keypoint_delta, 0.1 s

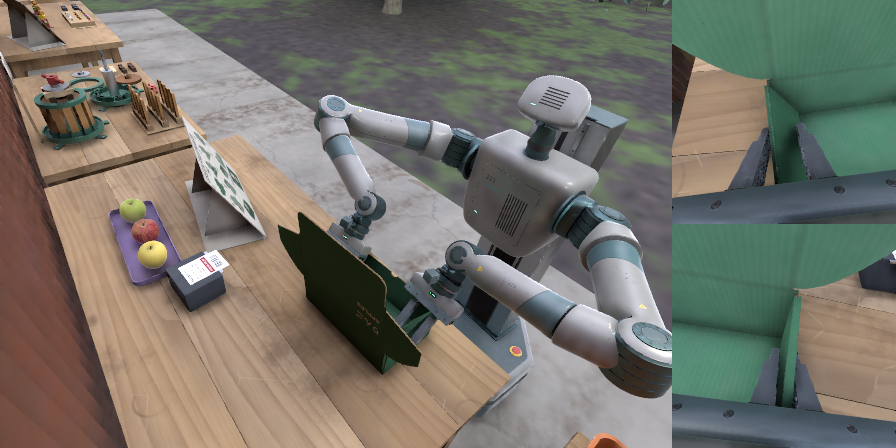R -1 836 705, -49 75 -45, -67 1 74, 14. L 186 804 502, -51 79 -35, -63 -7 77, 38. Base. Camera 868, 3 66 75, 100 -5 0

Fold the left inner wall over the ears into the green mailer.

R497520502491490496496490489 L502523503506484454487476484 B500500500
